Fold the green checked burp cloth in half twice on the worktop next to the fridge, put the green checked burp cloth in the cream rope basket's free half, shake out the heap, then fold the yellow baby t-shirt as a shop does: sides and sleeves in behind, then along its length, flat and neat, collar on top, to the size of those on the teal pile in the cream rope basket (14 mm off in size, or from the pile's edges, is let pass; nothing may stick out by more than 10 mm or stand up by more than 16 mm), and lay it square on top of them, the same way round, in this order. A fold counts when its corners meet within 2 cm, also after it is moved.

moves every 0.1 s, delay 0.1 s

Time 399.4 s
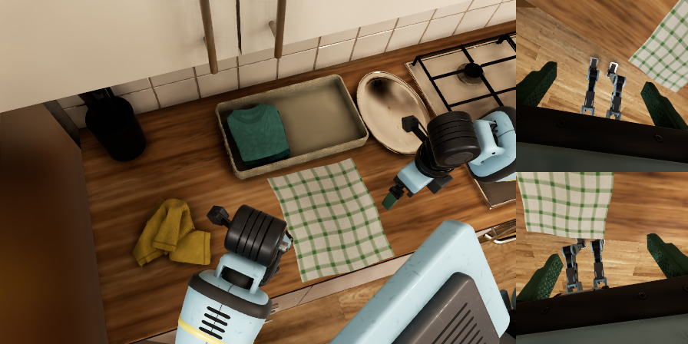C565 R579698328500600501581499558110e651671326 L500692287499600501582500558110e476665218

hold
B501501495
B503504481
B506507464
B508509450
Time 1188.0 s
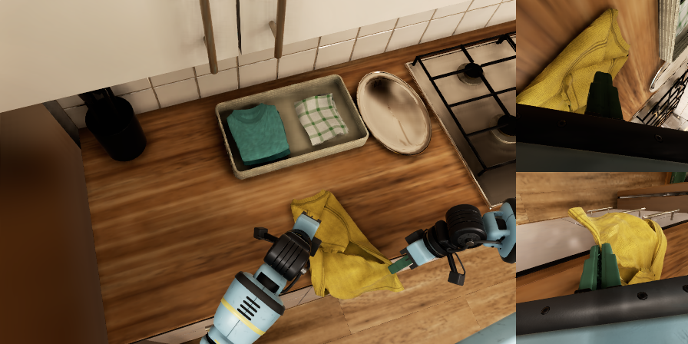C565 R582749296453585476425447461002e683694292 L534741325534577555539436566000e474714231

L506514529
L504515524
L503518517
L502520510
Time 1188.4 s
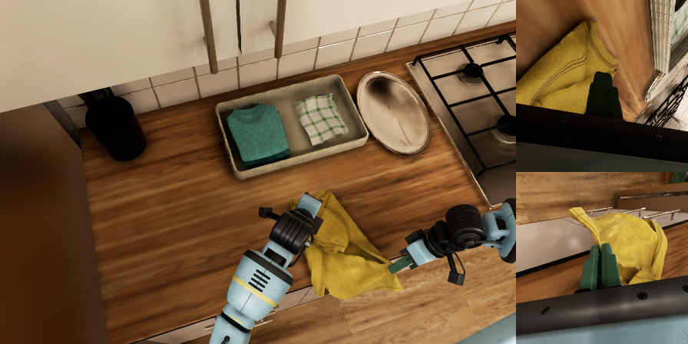C565 R582749296453585476425447462002e683694292 L537747339533577555539436566000e483717240

L500517505
L500513502
L500507500
L500502500
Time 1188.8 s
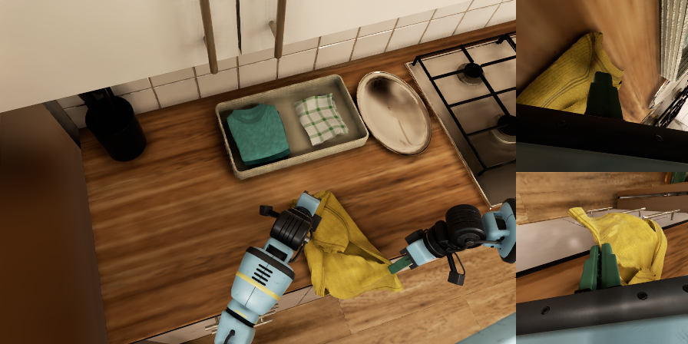C565 R582749296453585476425447461002e683694292 L537754342533576555539436566000e485721242

L500500500
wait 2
L500501500
L500502500
L500502500
L500502500
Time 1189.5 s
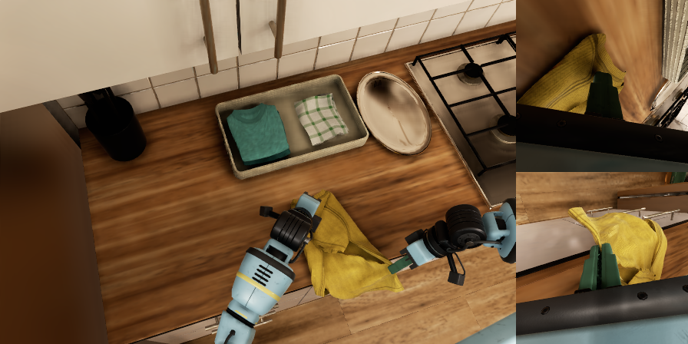C565 R582749296453585476425447462002e683694292 L537755342533576555539435566000e485721242

hold
L500502500
L500502500
L500502500
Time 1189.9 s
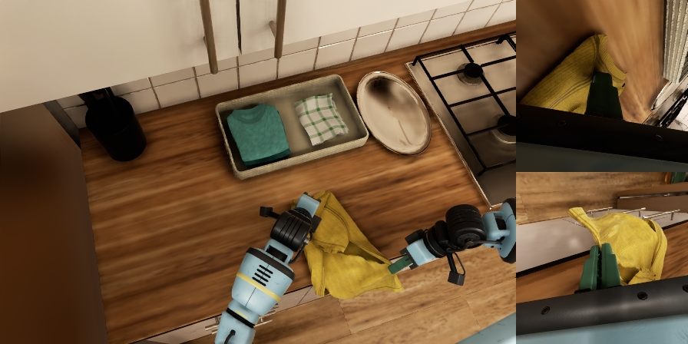C565 R582749296453585476425447462002e683694292 L537756342533576555539435566000e485722242

hold
L500502500
hold
L500502500
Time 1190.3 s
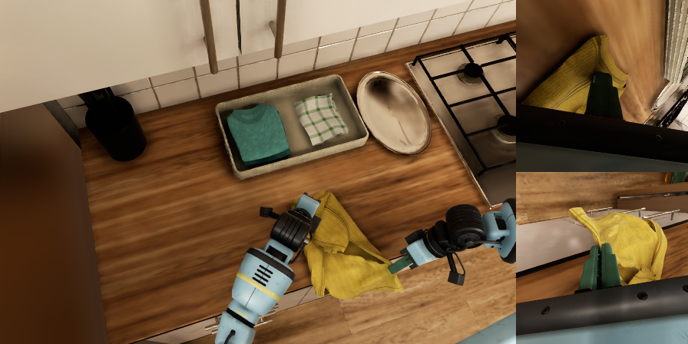C565 R582749296453585476425447462002e683694292 L537757342533576555539435566000e485722242

L500502500
hold
L500502500
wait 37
R500500503 L500502502
R499501505 L499502505
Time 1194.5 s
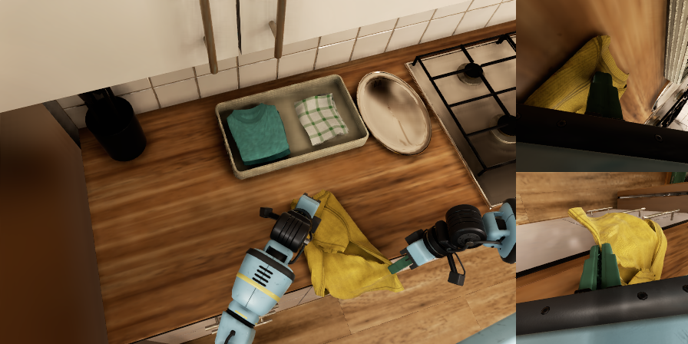C565 R582749296453585476425447461002e683694292 L537757342533576556539435565000e485722242

R498501508 L499502508
R498501510 L499502511
R499501511 L499502512
R499502510 L499502511
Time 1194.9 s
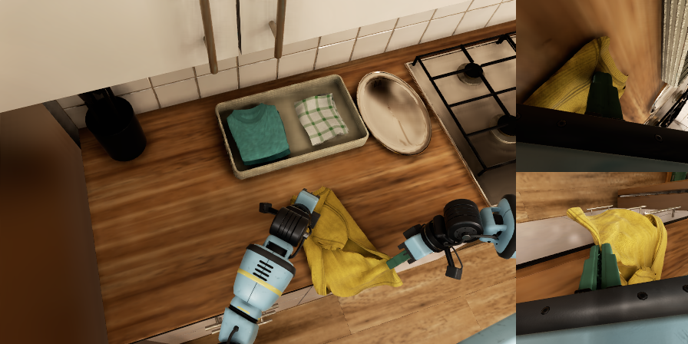C565 R581749300453585476425447461002e682695293 L537757345534576555539435566000e487722244

R498502510 L499502511
R498502510 L499503511
R498501511 L498503511
R498501511 L499503511
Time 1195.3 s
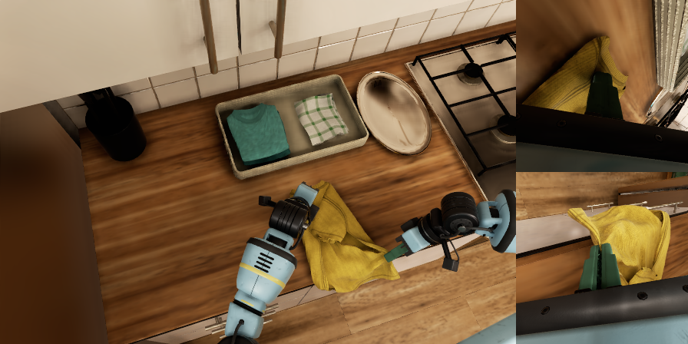C565 R581750304453585476425447461002e680696294 L536757350534576555539435566000e491722246

R498501510 L499503512
R498501510 L499503512
R498502511 L498503512
R498502511 L498503512
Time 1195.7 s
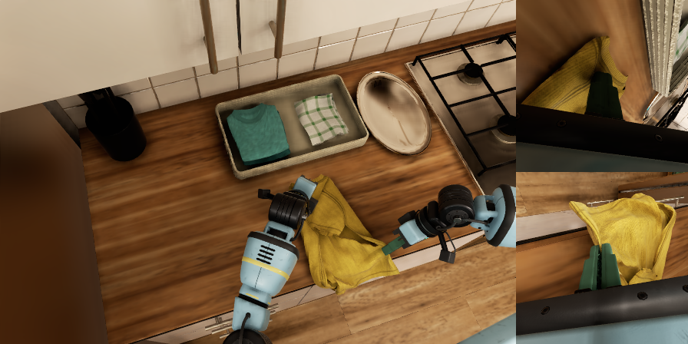C565 R580750309453585476425447462002e678697294 L536757354534576555539435565000e495722249

R498502511 L499503512
R498501510 L499503511
R499501510 L499503511
R499501511 L498503511
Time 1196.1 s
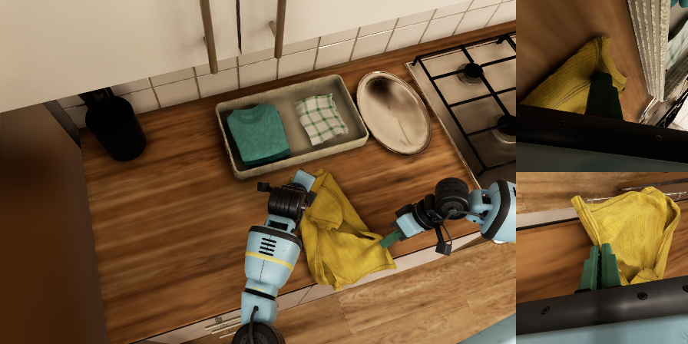C565 R579751313453585476425447461002e676699295 L536757358534576555539435566000e501721253

R498502510 L499503511
R498502508 L499503510
R499501506 L499503507
R499500504 L499503505
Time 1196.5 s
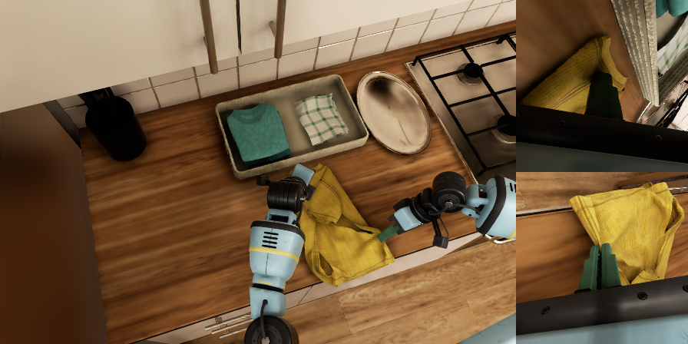C565 R579751317453585476425447462002e674700296 L535757363534576555539435566000e507720256

R499500503
hold
hold
hold
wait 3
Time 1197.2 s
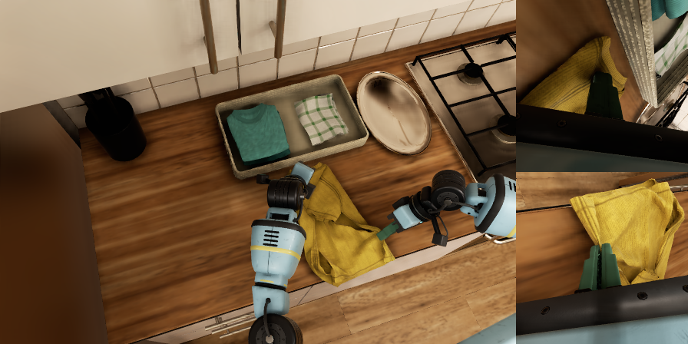C565 R578751318453585476425447462002e673700296 L535757364534576555539435566000e510720256

L499495501
L498486500
L496479498500502501500
L493478495499503501506
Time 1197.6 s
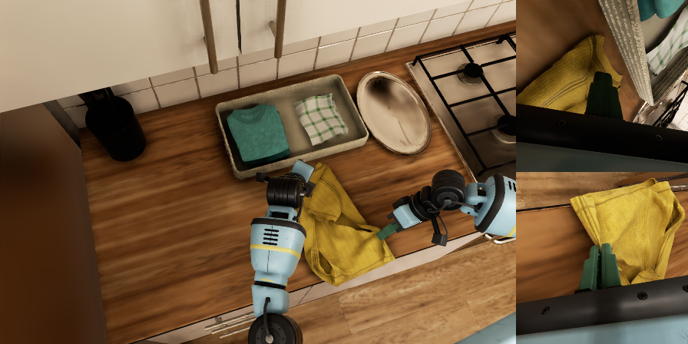C565 R578751318453585476425447462002e673700296 L535753364533577555539436566000e509718257

L490481489499504501500
L487483482499506501505
L484485476498506501500
L483486471498506501504
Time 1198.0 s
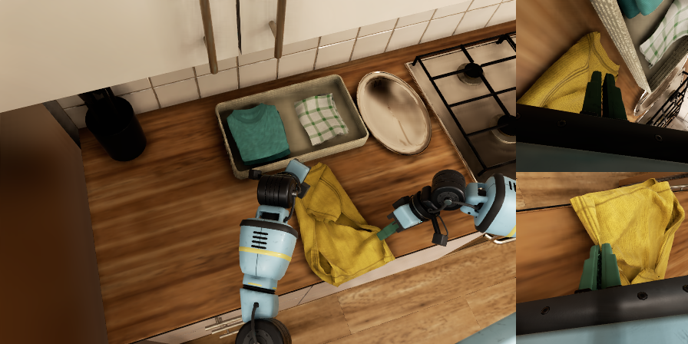C565 R578751318452585476425447462002e673700296 L530745358536578551545437563004e503714254

L483488467498506501500
L483490464498506501503
L485492463499506500500
L488494463499507500500
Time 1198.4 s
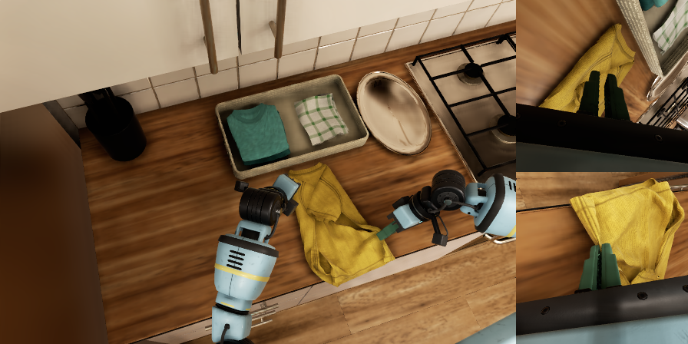C565 R578751318452585476425447462002e673700296 L522740343539580546552440561009e488714245

L491496465498507501500
L495497467498506501505
L499499469499505500500
L502500470500505499503
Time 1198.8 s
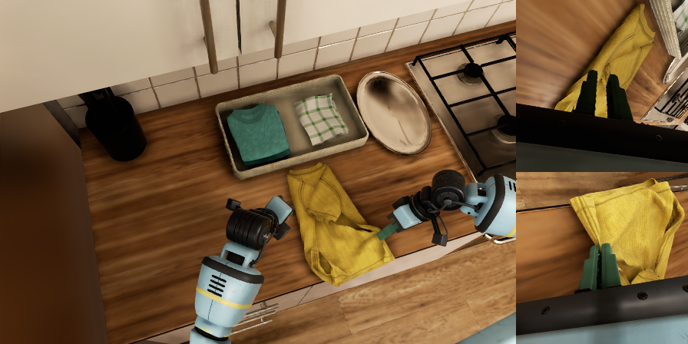C565 R578751318452585476425447462002e673700296 L519738329541581542557441557014e476715234

L503501469500505499500
L504501468500505499503
L505501468500504499500
L506501468500504499503
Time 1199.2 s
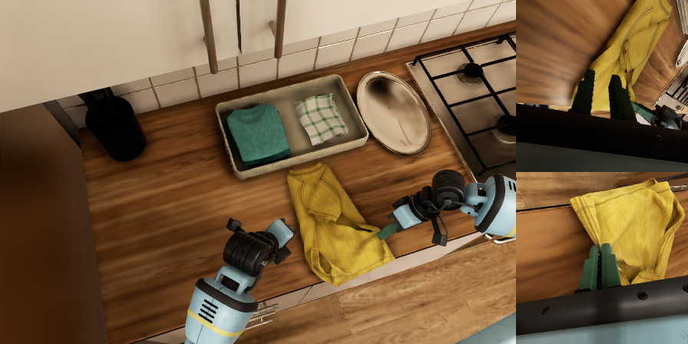C565 R578751318452585476425447462002e673700296 L520738314545580539561440552020e469717225

L507501470500504499500e488501479
L507502473500504499500e490500481
L505502480500503499500e493500486
L504501486500502499500
